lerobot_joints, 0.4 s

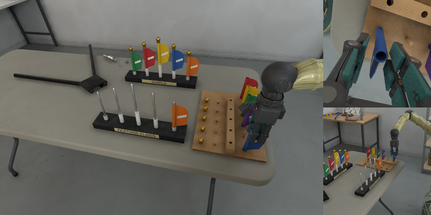R joints 140 73 40 134 99 80 6, 506 -347 850, 0 0 -100, 76 -65 0, 34. Torso joints 496. Camera 235 129 1394, 68 -31 -66, -45 -89 -5
{"j1.pos": 140.4, "j2.pos": 72.9, "j3.pos": 39.5, "j4.pos": 134.5, "j5.pos": 98.6, "j6.pos": 80.1, "j7.pos": 5.5, "grip.pos": 30, "t1.pos": 496.0}

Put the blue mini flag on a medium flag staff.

{"j1.pos": 140.4, "j2.pos": 72.8, "j3.pos": 39.6, "j4.pos": 134.5, "j5.pos": 98.7, "j6.pos": 80.1, "j7.pos": 5.5, "grip.pos": 0, "t1.pos": 496.0}
